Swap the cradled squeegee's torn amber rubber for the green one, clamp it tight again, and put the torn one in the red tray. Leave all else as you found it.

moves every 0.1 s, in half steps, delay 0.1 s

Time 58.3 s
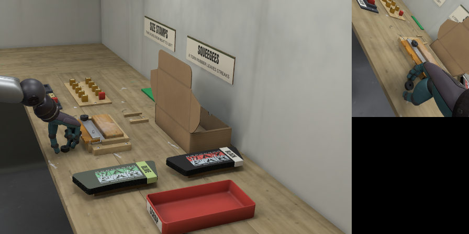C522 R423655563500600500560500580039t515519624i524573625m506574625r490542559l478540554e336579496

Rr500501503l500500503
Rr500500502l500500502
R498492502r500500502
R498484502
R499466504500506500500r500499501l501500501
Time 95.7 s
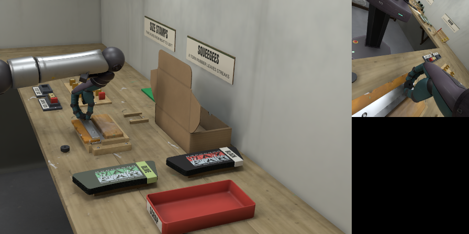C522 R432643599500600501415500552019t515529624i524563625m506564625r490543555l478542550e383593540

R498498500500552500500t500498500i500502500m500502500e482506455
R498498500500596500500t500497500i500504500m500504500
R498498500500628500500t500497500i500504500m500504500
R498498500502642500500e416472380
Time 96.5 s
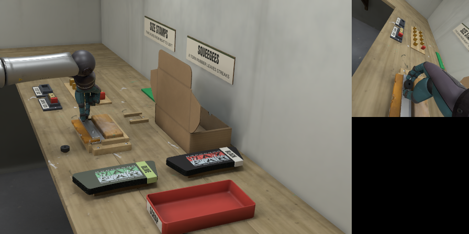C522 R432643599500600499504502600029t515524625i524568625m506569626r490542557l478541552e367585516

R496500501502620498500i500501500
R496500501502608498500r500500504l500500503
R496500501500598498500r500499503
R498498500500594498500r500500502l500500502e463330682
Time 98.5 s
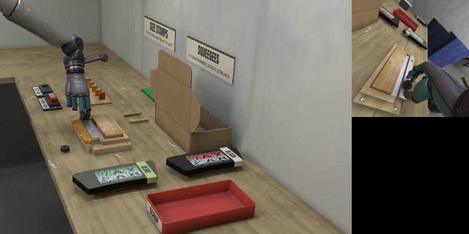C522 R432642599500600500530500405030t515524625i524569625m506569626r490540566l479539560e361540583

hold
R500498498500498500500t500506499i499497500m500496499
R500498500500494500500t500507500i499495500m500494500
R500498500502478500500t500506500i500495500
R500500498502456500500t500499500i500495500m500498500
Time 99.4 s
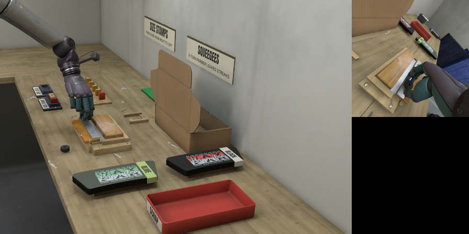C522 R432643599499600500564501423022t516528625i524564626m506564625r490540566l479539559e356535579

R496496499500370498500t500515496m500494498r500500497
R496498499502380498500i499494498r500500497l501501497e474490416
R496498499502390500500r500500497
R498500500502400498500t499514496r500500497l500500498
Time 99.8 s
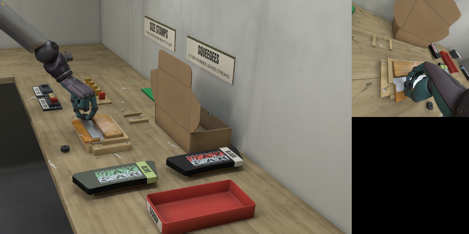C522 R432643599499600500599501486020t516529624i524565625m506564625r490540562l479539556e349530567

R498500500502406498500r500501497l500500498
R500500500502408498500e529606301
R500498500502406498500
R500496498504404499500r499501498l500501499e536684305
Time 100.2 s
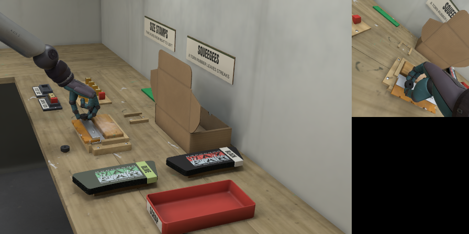C522 R432643599499600499591502541020t515530624i523564625m506564625r490541558l479540553e352538543

R500494498504398499500
R500494498504388499500
R500496498504378501500r500501499l500501499
R498496500504368501500e573658502
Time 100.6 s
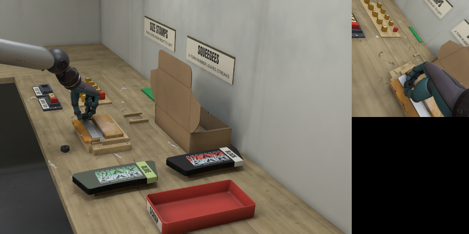C522 R432643599500600499554501584020t515529624i523564625m506564625r490541557l478541552e358568516

R496498499504360501500
R496498501502356502500e590590582
R496500501502356502500
R496500501501356504500
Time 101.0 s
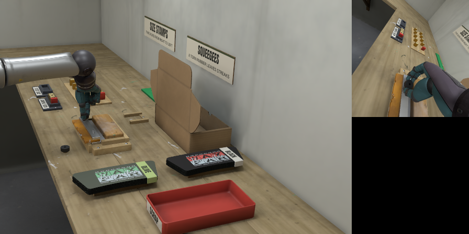C522 R432642599501600500481501598020t515530624i523565625m506564625r490542556l478542551e371589519

R496498501499366504500
R495496503499406504500
R495492503
R494488501500480502500e510486527
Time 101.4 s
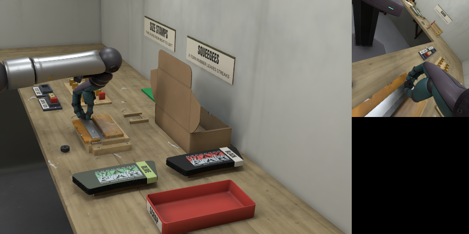C522 R433643599501600501420500559020t515530624i523565625m506564625r490542556l478542551e383593538

R496486501e503480515
R496484501t499509497i500496499m500495498r500501499
R498484500
hold
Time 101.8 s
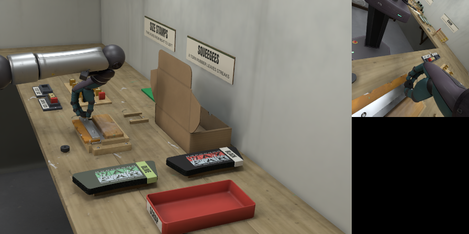C522 R432641599500600501415500552020t514529624i524565625m506564625r490542556l478542551e383590541

hold
hold
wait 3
Rt501509498i499496499
hold
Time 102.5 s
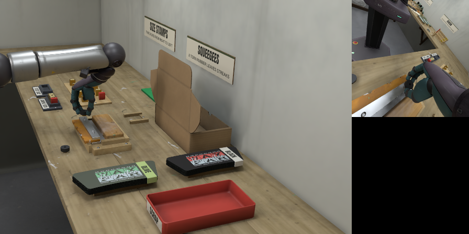C522 R432640599500600501415500552020t514529624i524565625m506565625r490543556l478542551e383589541

hold
R494494499500506500500
R489490495500516500500
R478484489500540500500
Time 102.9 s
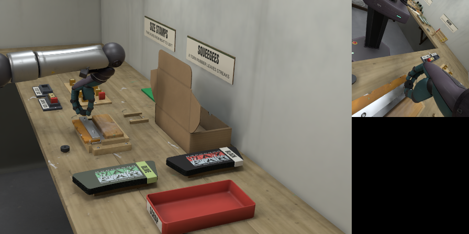C522 R432639599500600500416500554021t514529624i524565625m506565625r490543556l478542551e383589541

R465484482500564500500
R452486475500592500500t501511498e418474375
R441490470500612500500t502512497i499495498m500494497e392466361
R435500469500624500500t502513496i499494498m500493497e369452363
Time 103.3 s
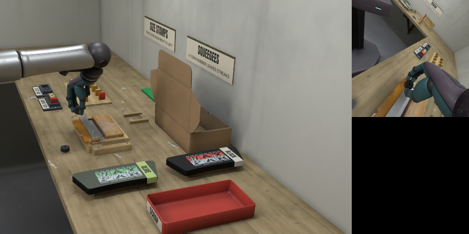C522 R427637596500600499442501581020t514529624i524565625m506565625r490543556l478542551e376586528

R433510468502628500500t501514496e358436384
R437534471502620500500e364428414
R442554475504608501500e383424447
R455570480502582498500e420440474
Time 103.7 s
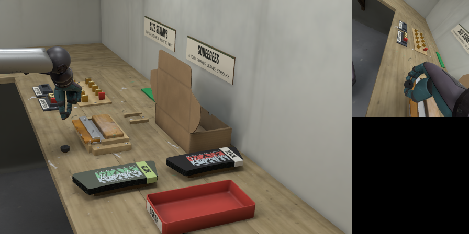C522 R417640591500600499508501600020t515530624i524565625m506564625r490543556l478542551e354576508

R468574487502558498500
R481564494502532498500
R490550498t500511497i499495499m500494498
R494534499t500510498m500495498
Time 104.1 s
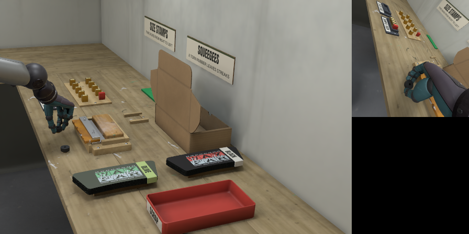C522 R412652589500600500540500592020t515530624i524565625m506564625r490543556l478542551e345568505

R498520500t500509498
Ri499496499
hold
hold
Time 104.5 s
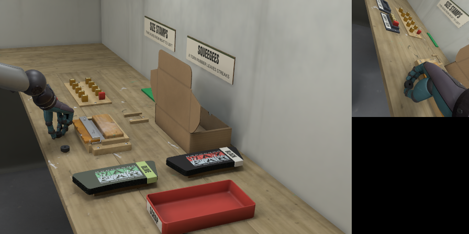C522 R412656589500600500541500591020t515529624i523565625m506564625r490543556l478542551e345569505

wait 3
R498498502
hold
hold
R498500502e501512494
Re500536484
R498500502e499558475
Re497576469
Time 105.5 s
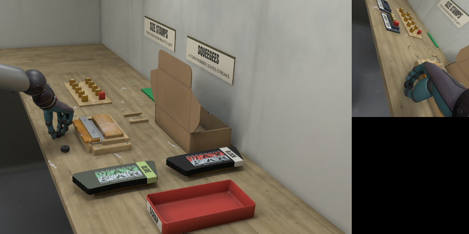C522 R412656589500600500540500591020t515529624i523565625m506564625r490543556l478542551e345571504

Re497584469
Re498590473
Re498568481
hold
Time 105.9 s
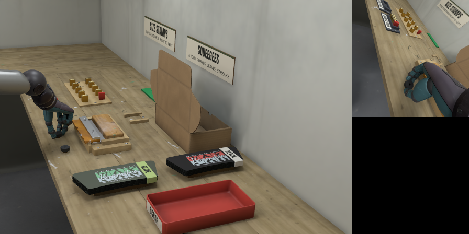C522 R411656589500600500540500592020t515529624i523565625m506564625r490543556l478542551e345584499

hold
hold
hold
Rt500505499i500498500m500498500
Rt500501500i500499500m500499500
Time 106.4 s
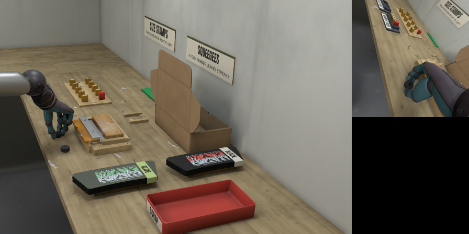C522 R412656589500600500541500591020t515529624i523565625m506564625r490543556l478542551e345589498

Rt500498500i500502500m500502500
Rt500496500i500504500m500504500
Rt500496500i500504500m500504500
Rt500496500i500502500r500499501l500499501
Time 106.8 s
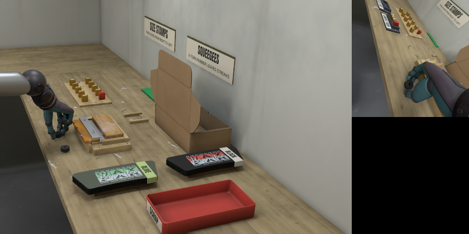C522 R412656589500600500541500591025t515526625i524567625m506567625r490543556l478542551e345589498

Rt500498500i500501500m500502500r500499502l500500503
Ri500501500r500499505l500499503
R498494500r500499504l501498506
R498486500r500499506
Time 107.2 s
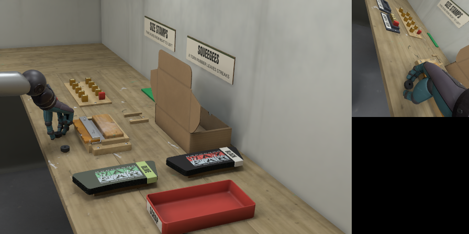C522 R412656589500600500541500591032t515523625i524570625m506570625r490542559l478541554e345589498

R500472500500502500500r500499505l500500503
R504452501500504500500r500499504l500500502e497478503
R516434500500514500500r500500502e496462507
R535420498500530500500e500438518
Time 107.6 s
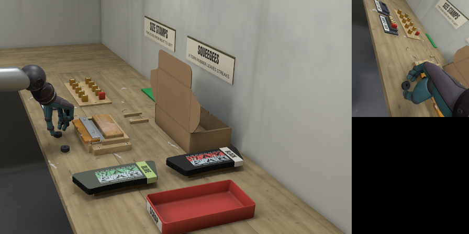C522 R412650589500600500542500591032t514523625i524570625m506570625r490540565l478539559e344587498

R562424496500554500500r500500501e505412532
R594442495500578500500e520386558
R609474492498590500500e535380580
R604506493498586500500e546396588
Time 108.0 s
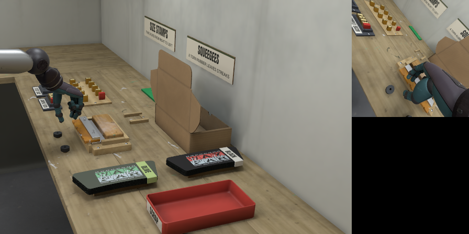C522 R423640588499600500569501573032t514523625i524570625m506570625r490540566l478539559e345574503

R583528494500570498500
R552540496500544498500
R526538496500524498500
R509528496
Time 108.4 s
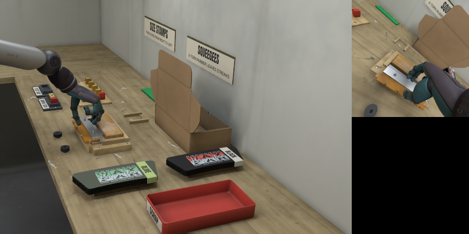C522 R437644587499600500590501543032t514523625i524570625m506570625r490540566l478539559e352561515

R502516498
hold
Rm501501500
Rm501502501
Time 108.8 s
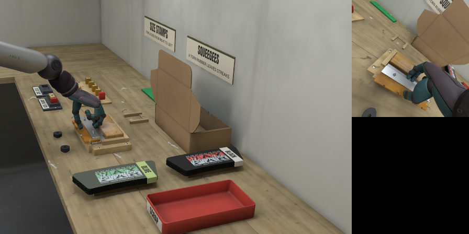C522 R437646587500600500591500540032t514523625i524570625m506569625r490540566l478539559e354560517

hold
Rt500501500
Rm500503501
hold
Rm500504501
Rt500501499
hold
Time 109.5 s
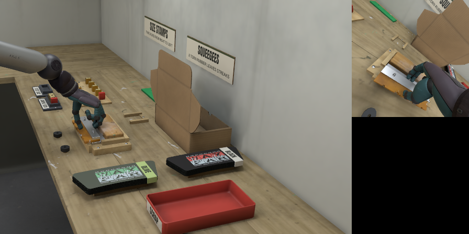C522 R438646587500600500592500540032t515523625i524570625m506569625r490540566l478539559e354560517

Rm500505501
hold
hold
Rt500500501m500506502
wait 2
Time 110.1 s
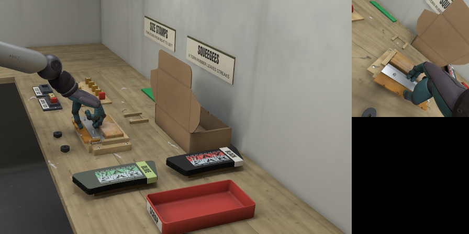C522 R437646587500600500591500540031t515524624i524570625m506569625r490540566l478539559e354560517

Rt500499500
Rm501506502
Rm501507502
hold
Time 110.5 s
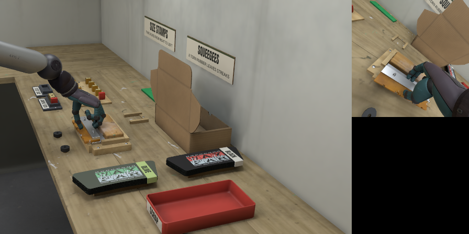C522 R437646587500600500591500540031t515524624i524570625m506569625r490540566l478539559e354560517

hold
hold
Rt500498500
Rm500508502
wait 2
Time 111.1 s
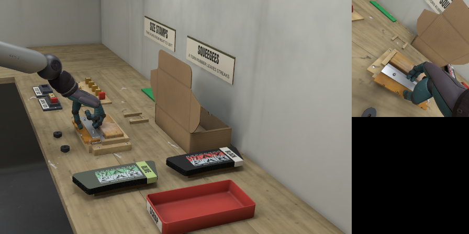C522 R437646587500600500592500540032t515523624i524570625m506569625r490540566l478539559e354560517

Rt500504500i500495500m500497501
Rm500496500
Rt500505500i500495500m500495500
Rt500505500i500501500m500494500
Rm500499500
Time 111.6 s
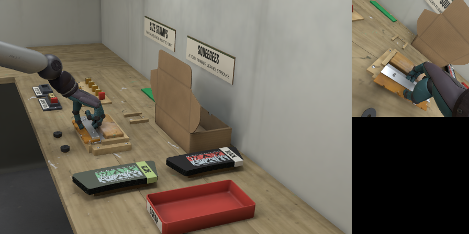C522 R438646587500600500591500540026t515525624i524566625m506566626r490540566l478539559e354560517

Rt500506500m500500499
Rt500507500
Rt500507499
Rt500508499
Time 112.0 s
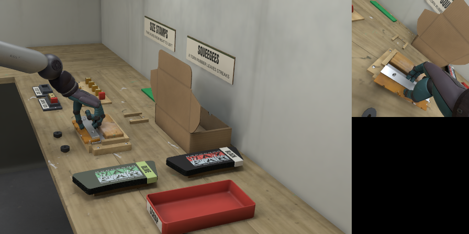C522 R437646587499600500591500540025t515527625i524568625m506566626r490540566l478539559e354560517

Rt500509499
Rm500499500
Rt500508499
Rt500506498i500499499m500498499
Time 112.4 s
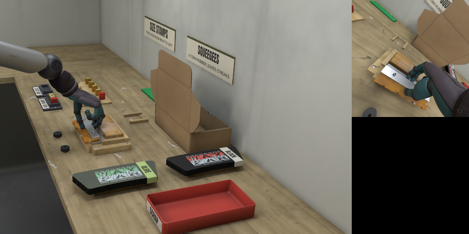C522 R437646587499600500591501540023t515530626i524568625m507567626r490540566l478539559e354560517

Rt501510497i500496499m500496498r500500499l501500499
Rt501515496i499494499m500494498r500500497l501500497
Rt501516495
R498502500t501515496m499494498r500500497l501500497
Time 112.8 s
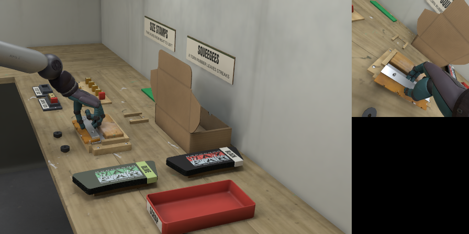C522 R437646587499600500591501540020t515531625i524566625m507566625r490540564l479539557e354560517

R498496500r500500497
R498488500r500500497l500501498
R498478500r500500497l500500498
R498468500
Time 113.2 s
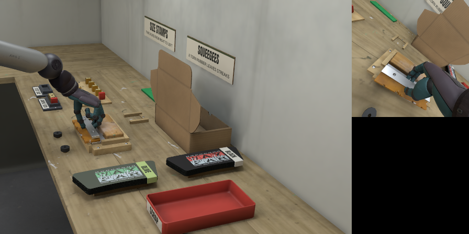C522 R437646587499600500591501541020t515532625i523567625m506566625r490540561l479540554e354560517

R498464500t501513496i500494498r500501497l500501498
R498466500
R498474502
R498480502r499501499l500501499
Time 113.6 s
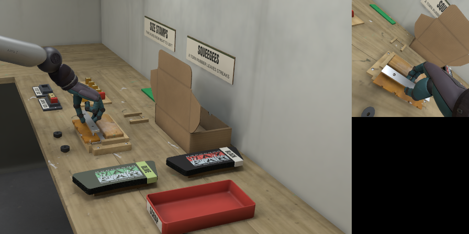C522 R437640587499600500591500540019t515532625i524566625m506566625r491541558l479541552e352558517

Re498504498
hold
Rr500501499
hold
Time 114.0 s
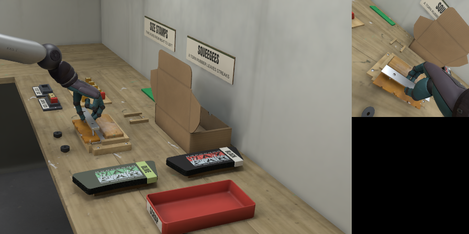C522 R437639587499600500591501541019t515532625i524566625m506566625r490542557l478542551e351558517

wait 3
R487494495
R474490488500500502500
R449486474497500503500
R426492463497500505500e441480472
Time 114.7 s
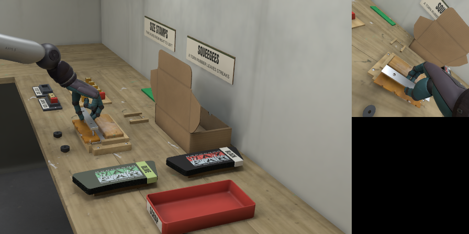C522 R436638586499600500591501541019t515532625i524566625m506566625r490542556l478542551e350557516

R414514456496500507500
R414536456496500509500
R430560466
R450570476499498506500e489510485
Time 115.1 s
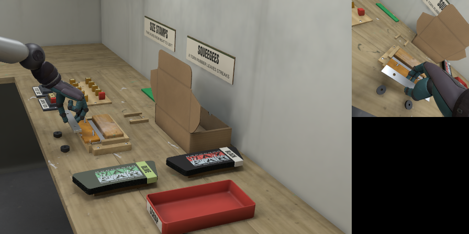C522 R423640579496600498591505540019t515532625i524566625m506566625r490542556l478542551e340554512

R472564487e506516491
R485550494e512516494
R492532498e512510501
R496518501e508506502
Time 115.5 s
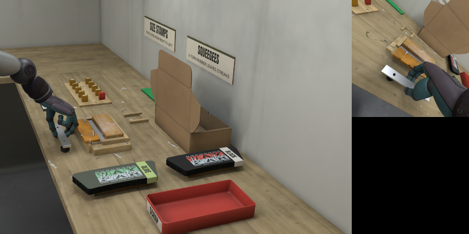C522 R417650576493600497591507541019t515532625i524566625m506566625r490542556l478542551e339555510

Re504502501
hold
R498500500
hold
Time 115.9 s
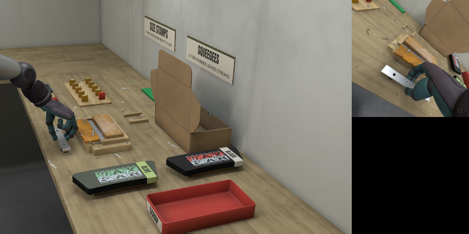C522 R417653576493600497591507541019t515532625i524566625m506566625r490542556l478542551e340556510

hold
Rt502494500i500504500m500503500r500501499
Rt503494500i500506501m501505501
Rt504494500i499506501m501505502
Rt501493500i499506501m500505502
Rt498497500i499506501m499505501
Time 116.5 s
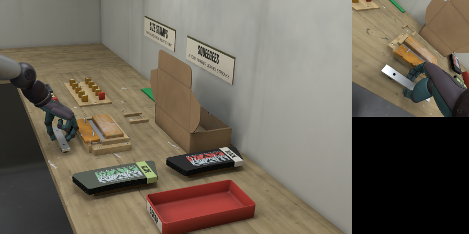C522 R417653576493600497591507541031t518526625i523572626m507571627r490543556l478542551e340556510

Rt497500500i499506501
Ri498506501m498503500
Ri498506500m499503500
Ri499506500m499503500
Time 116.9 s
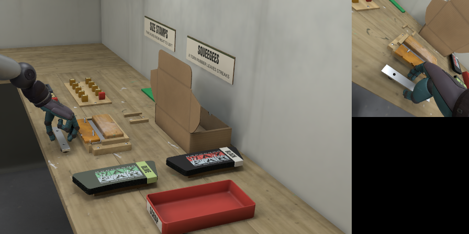C522 R417653576493600497591507541039t515524625i522580627m505576627r490543556l478542551e340556510

Ri500506500m500503500
Ri500506500m500503500
Ri500505500m500503500
Ri500504500m500503500
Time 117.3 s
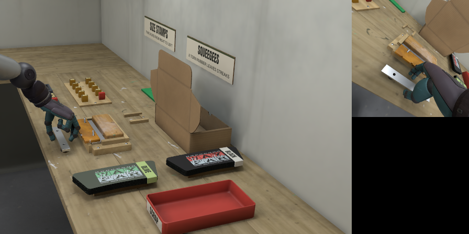C522 R417653576493600497591507541045t515525625i521588627m505580627r490543556l478542551e340556510

Ri500503499m500503499
R498494500i500506498m499507499
R498486500m499508499
R503466503500500498500m499508499
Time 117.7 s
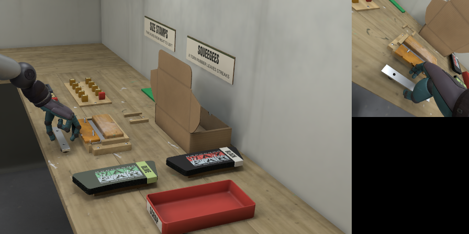C522 R417652576493600497591508541050t515525625i521594626m504585626r490543556l478542551e340556510

R510442509501500496500i500501500m500509500
R529432517505502489500m500510499e489486504
R551436530508502481500m501509499
R564464535509502477500m500504499
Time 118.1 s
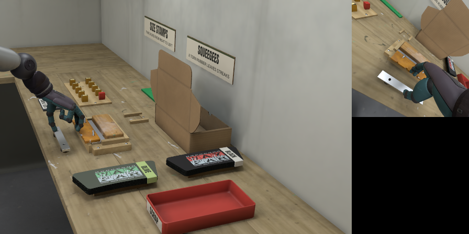C522 R420644578497600499591504541056t515525625i521596625m504596626r490543556l478542551e338554511

R565500537509500477500m500500499e542506522
R551528530508500481500m500498500e545514518
R529540519e539520509
R512540509
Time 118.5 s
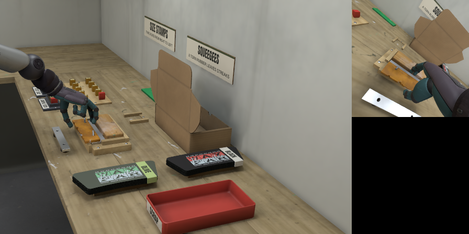C522 R430644583508600504591491540057t515525625i521596625m504597625r490543556l478542551e343554514

R502532502
R500524502
R498516500
R498510500
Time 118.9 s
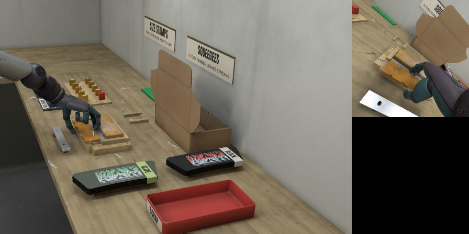C522 R431649584510599505591489540056t515525625i521596625m504595625r490543556l478542551e347557514

hold
Rm499502501
Rm499503501
hold
